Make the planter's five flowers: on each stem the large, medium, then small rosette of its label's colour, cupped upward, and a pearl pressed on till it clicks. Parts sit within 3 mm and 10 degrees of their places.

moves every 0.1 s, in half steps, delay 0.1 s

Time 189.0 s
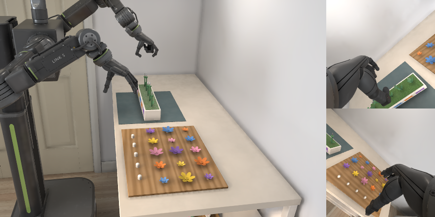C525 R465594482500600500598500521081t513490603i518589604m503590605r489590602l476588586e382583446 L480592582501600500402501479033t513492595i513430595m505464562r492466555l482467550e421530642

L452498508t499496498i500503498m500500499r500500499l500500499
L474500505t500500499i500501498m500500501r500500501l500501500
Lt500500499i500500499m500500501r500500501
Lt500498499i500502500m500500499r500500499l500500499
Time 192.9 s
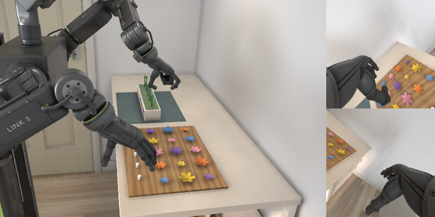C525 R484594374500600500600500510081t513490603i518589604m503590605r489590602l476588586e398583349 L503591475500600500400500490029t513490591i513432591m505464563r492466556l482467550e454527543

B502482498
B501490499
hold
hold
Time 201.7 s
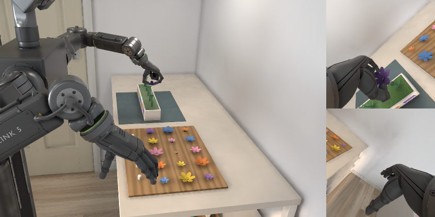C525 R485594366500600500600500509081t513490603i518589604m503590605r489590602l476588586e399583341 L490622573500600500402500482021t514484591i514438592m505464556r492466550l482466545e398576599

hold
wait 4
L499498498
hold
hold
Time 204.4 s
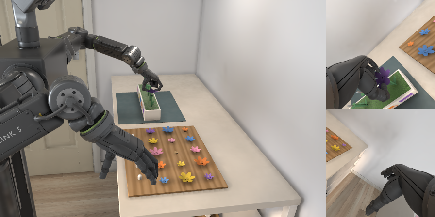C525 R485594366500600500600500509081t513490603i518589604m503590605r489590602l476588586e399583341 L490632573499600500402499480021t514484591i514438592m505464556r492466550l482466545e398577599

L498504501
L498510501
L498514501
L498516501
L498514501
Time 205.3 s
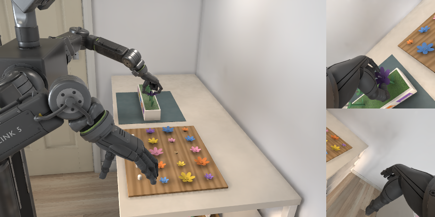C525 R485594366500600500600500509081t513490603i518589604m503590605r489590602l476588586e399583341 L490635573499600500402499480021t514484591i514438592m505464556r492466550l482466545e399577599

hold
Lt500497499i500504499r500499500
Lt500501500i500500499m500500502r500500502l500500501
L498498501t498504500i499495499m500500505r500502503l501502503
Lt499506500i499493500m500500505r500502503
Li499493500m500500504r500501502l500501502
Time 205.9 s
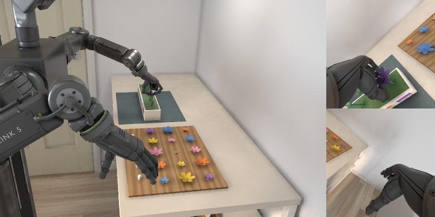C525 R485594366500600500600500509081t513490603i518589604m503590605r489590602l476588586e398583341 L490636573499600500402499480022t513485591i514437591m505464559r492466552l482467546e399577599

Li500497500l500500501
Lr500500501l500500501
Lr500499501l500500501
hold
Lr500499501
Ll500499501
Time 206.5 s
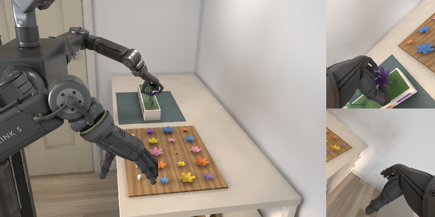C525 R485594366500600500600500509081t513490603i518589604m503590605r489590602l476588586e399583341 L490635573499600500402499480030t513490591i513431591m505464562r492466555l482468549e399577599

L498498501
L498494501
L498490501
L497480497
L497466491
L497454473
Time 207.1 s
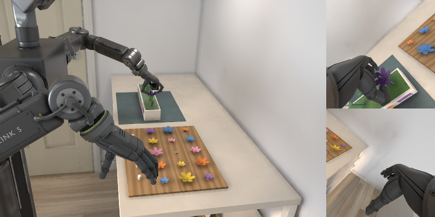C525 R485594366500600500600500509081t513490603i518589604m503590605r489590602l476588586e399583341 L490634573499600500402499480030t513490591i513431591m505464562r492466555l482467550e399577599

L499450454500502500500
L502462430500504500500
L501484409500506500500
L503514396500508500500
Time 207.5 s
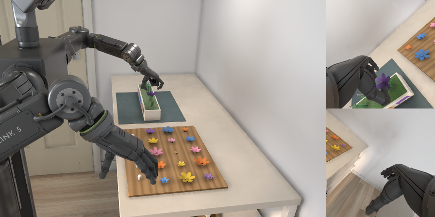C525 R485594366500600500600500509081t513490603i518589604m503590605r489590602l476588586e399583341 L490627567500600500402500481030t513490591i513431591m505464562r492466555l482467550e400575598

L500542388500508500500e581476490
L500566388500510500500
L501578392499510498500
L500586399497510499500
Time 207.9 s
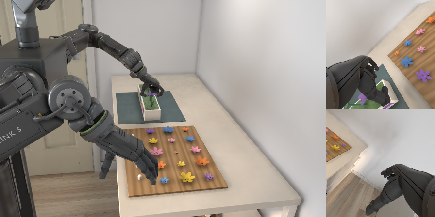C525 R485594366500600500600500509081t513490603i518589604m503590605r489590602l476588586e399583341 L490632550499600501401500485030t513490591i513431591m505464562r492466555l482467550e412572597

L498586408497508499500
L499580422498506501500
L498570437
L500554456
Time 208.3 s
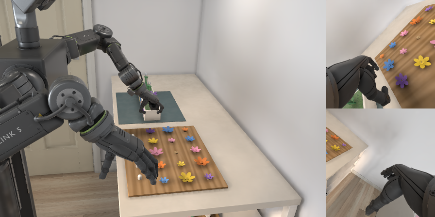C525 R485594366500600500600500509081t513490603i518589604m503590605r489590602l476588586e399583341 L491646535500600500401500489030t513490591i513431591m505464562r492466555l482467550e429573592

L499538473499502498500
L499522485
hold
L497502499
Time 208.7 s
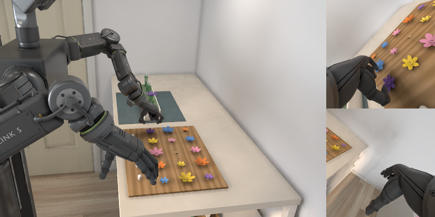C525 R485594366500600500600500509081t513490603i518589604m503590605r489590602l476588586e399583341 L491653529500600500400500491030t513490591i513431591m505464562r492466555l482467550e436577589

hold
hold
L497512503t501498500e507498496
L497526505t500496500i500504500m500500499r500500499l500500499e507506496
L497538505t500498500i500502500m500499500r500501500l501500500
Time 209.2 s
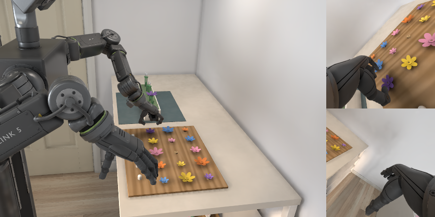C525 R485594366500600500600500509081t513490603i518589604m503590605r489590602l476588586e399583341 L491654529500600500400500491030t513490591i513431591m505464562r492466555l482467550e436577588

L497544505t500498500i500502500r500501500
L497538503t500496499i500503499m500500498r500500498l500500498e501530497
L497530503t500499500i500501500m500501500r500499500l500501500e497530499
Lt500501500m500500501l500500501e496524499
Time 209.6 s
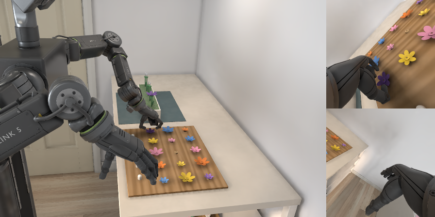C525 R485594366500600500600500509081t513490603i518589604m503590605r489590602l476588586e398583341 L491660529500600500400500491025t513486591i513434591m505463562r492467555l482467549e438580587

L498508501m500500501l500500501
Lr500500501
L498500501
hold
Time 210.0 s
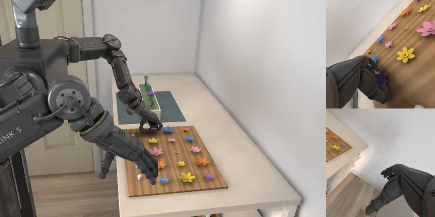C525 R485594366500600500600500509081t513490603i518589604m503590605r489590602l476588586e399583341 L491663530500600500400500491025t513487591i513434591m505463562r492466555l482467550e437583588

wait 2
L497500503t501497500i501503500
L497500505t501495500i501505500
hold
Li500505500
L499496503i500505500
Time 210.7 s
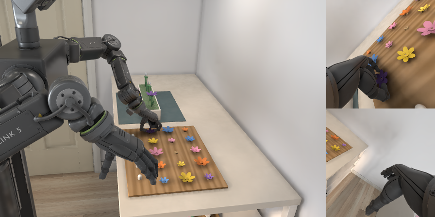C525 R485594366500600500600500509081t513490603i518589604m503590605r489590602l476588586e399583341 L490663530500600500400500491019t514483591i514439591m505463562r492466556l482467550e436583588

L498494501t500499500
L498488501t500501500i500501500
L498484501t500497499i501504499m500500498r500500498l500500499
L498470507m500500497l500500498
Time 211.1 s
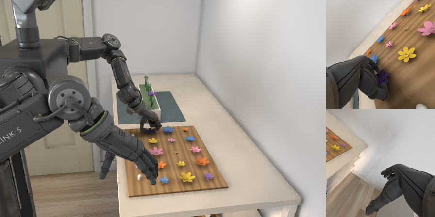C525 R485594366500600500600500509081t513490603i518589604m503590605r489590602l476588586e399583341 L490662530500600500400500491017t514483591i514442592m505463562r492466556l482467550e436583588

L498454513r500500497
L497434528500498500500t500497499i500505499m500500497l501500498
L497418541t500497499i500505498r500500498l501500498
Re500500500 L495406561500496500500m500500497r500500498e426458531
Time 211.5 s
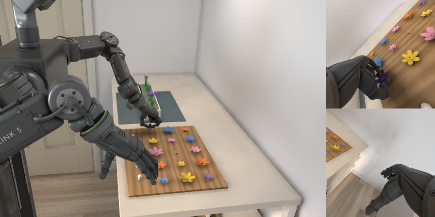C525 R485594366500600500600500509081t513490603i518589604m503590605r489590602l476588586e399583341 L491656532500600500400500491016t514481591i514442592m505463559r492466553l482467548e433580590

L495398573500494500500
L495396586500492500500
L496400594500492500500t500496498r499499499l500499499
L496406601500492500500
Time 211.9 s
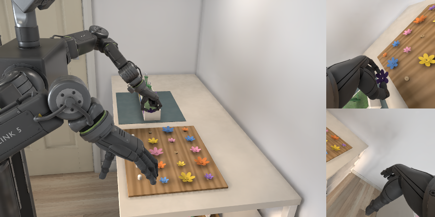C525 R485594366500600500600500509081t513490603i518589604m503590605r489590602l476588586e399583341 L490640542500600500401500488016t514481591i514443592m505463556r492466551l483467546e420574595

L495416605500492500500
L495430605
L496446601500494500500
L496466588
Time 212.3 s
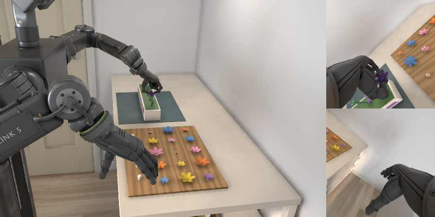C525 R485594366500600500600500509081t513490603i518589604m503590605r489590602l476588586e399583341 L490626559500600500401500483015t514481591i514442592m505463556r491465550l482466546e405574598

L497484573
L496496552
L496502533
L497502516
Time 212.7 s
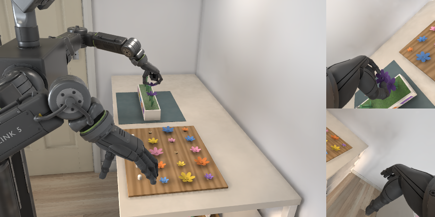C525 R485594366500600500600500509081t513490603i518589604m503590605r489590602l476588586e399583341 L490622571500600500402500482015t514481591i514442592m505463556r491465550l482466546e398576599

hold
hold
hold
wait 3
L498510501500498500500
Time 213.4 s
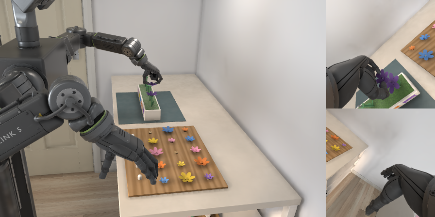C525 R485594366500600500600500509081t513490603i518589604m503590605r489590602l476588586e399583341 L490623573500600500402500482015t514481591i514442592m505463556r491465550l482466546e397576599

L498522501500496500500
L498532501
L498536501500496500500
L498532501
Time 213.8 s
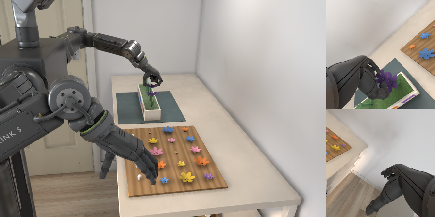C525 R485594366500600500600500509081t513490603i518589604m503590605r489590602l476588586e399583341 L490626573500600500402500480015t514481591i514442592m505463556r491465550l482466546e397576599

L498526501
L498516501
L497510499
L497508499
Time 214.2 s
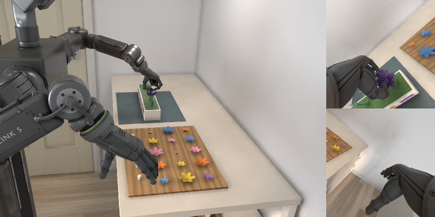C525 R485594366500600500600500509081t513490603i518589604m503590605r489590602l476588586e399583341 L490630574500600500402500479015t514481591i514442592m505463556r491465550l482466546e398576599

L497506499
L498506501
L498506501
hold
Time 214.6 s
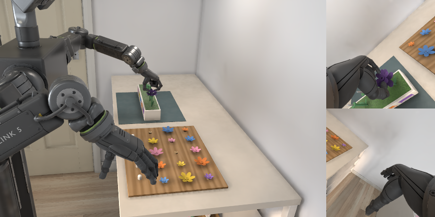C525 R485594366500600500600500509081t513490603i518589604m503590605r489590602l476588586e399583341 L490632573500600500402500479015t514481591i514442592m505463556r491465550l482466546e398576599

hold
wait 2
L498504501
L498508501
L498512501
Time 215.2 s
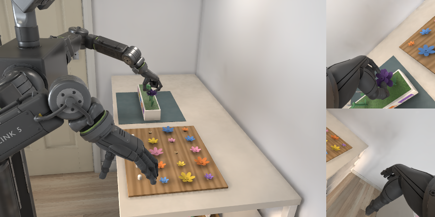C525 R485594366500600500600500509081t513490603i518589604m503590605r489590602l476588586e399583341 L490632573500600500402500479015t514481591i514442592m505463556r491465550l482466546e398576599

L497510499
L497508499
hold
hold
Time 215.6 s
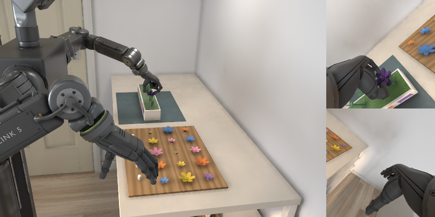C525 R485594366500600500600500509081t513490603i518589604m503590605r489590602l476588586e399583341 L490634573500600500402500479015t514481591i514442592m505463556r491465550l482466546e399577599

hold
Li501505498r500500499l500500499
L498498501t500499499i501502499m500500501r500500501l500500501
Lt500503500i500496499m500500504l500501503
Lt499506500i499493499m500500505r500502503
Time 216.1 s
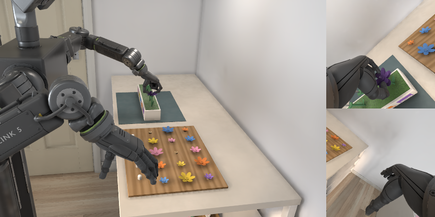C525 R485594366500600500600500509081t513490603i518589604m503590605r489590602l476588586e399583341 L490634573500600500402500479016t514481591i514442592m505463556r491465550l482466545e399577599

Lt499506500i499493500m500500505r500502503l500500502
Ll500500501
Lr500500502l500500501
hold
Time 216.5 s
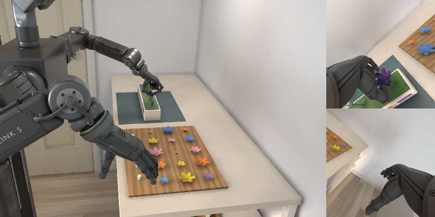C525 R485594366500600500600500509081t513490603i518589604m503590605r489590602l476588586e399583341 L490634573500600500402500479026t513487591i513434592m505464562r491467554l482467549e399577599

Lr500499501l501500501
L498498501r500499501
L498496501
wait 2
L497492499
L497486499
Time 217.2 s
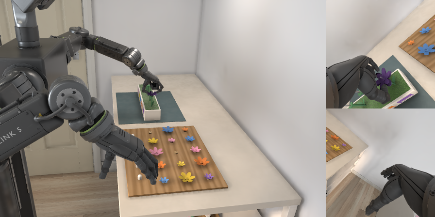C525 R485594366500600500600500509081t513490603i518589604m503590605r489590602l476588586e399583341 L490634574500600500402500479026t513487591i513434592m505464562r492466555l482467550e399577599

L501472491
L507460478
L519454456500502500500
L529456431500506500500
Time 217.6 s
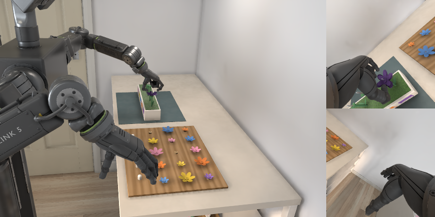C525 R485594366500600500600500509081t513490603i518589604m503590605r489590602l476588586e399583341 L490631572500600500402500479026t513487591i513434592m505464562r492466555l482467550e399576599

Re502500499 L540470406500510500500e583468491
L551486388500514500500
L555504376500520500500
L558518371500524500500
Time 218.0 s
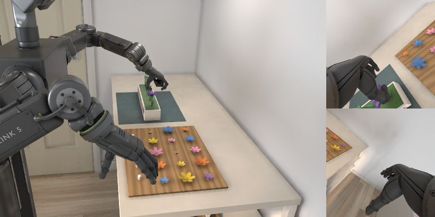C525 R485594366500600500600500509081t513490603i518589604m503590605r489590602l476588586e399583341 L496625559500600500401500484026t513487591i513434592m505464562r492466555l482467550e411572597

L558528366500526500500
L560532366499528498500
L560534366499530498500e626494434
L560534366497530499500e617494429
